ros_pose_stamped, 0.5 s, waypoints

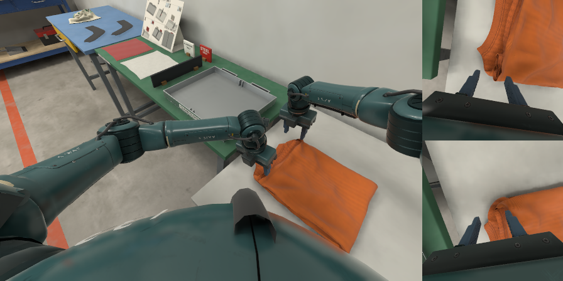R 620 -229 872, 5 -25 -97, -58 -80 18, 55. L 436 -89 876, 8 -29 -95, -57 -80 20, 55. Base. Head 10 50. Camera 105 13 1379, 63 11 -77, 17 -98 0
right_pose: {position: {x: 0.6203, y: -0.2287, z: 0.8718}, orientation: {x: 0.946, y: -0.297, z: 0.063, w: 0.114}}
right_gripper: {position: 0.0546}
left_pose: {position: {x: 0.4361, y: -0.0891, z: 0.8760}, orientation: {x: 0.945, y: -0.289, z: 0.079, w: 0.129}}
left_gripper: {position: 0.0548}
base: {forward: 0.0000, left: 0.0000, turn_left: 0.000}
head: {pan: 0.176, tilt: 0.873}

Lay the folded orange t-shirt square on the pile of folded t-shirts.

right_pose: {position: {x: 0.6199, y: -0.2291, z: 0.8774}, orientation: {x: 0.946, y: -0.297, z: 0.062, w: 0.111}}
left_pose: {position: {x: 0.4360, y: -0.0894, z: 0.8816}, orientation: {x: 0.946, y: -0.292, z: 0.072, w: 0.119}}
